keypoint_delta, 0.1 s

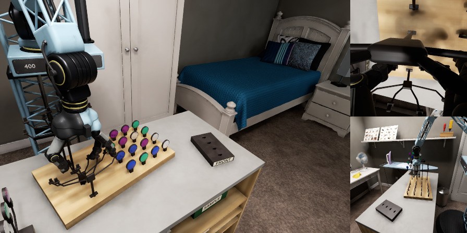R -249 443 455, -8 100 -3, 66 7 75, 62, tips 0 -44 176, 30 97 175, 0 41 178, -30 98 175. Base. Camera 573, 5 51 86, 100 -9 0

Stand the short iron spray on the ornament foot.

R502465502508501511489500488t500522495i500498501m500466491r500499500 B500500500
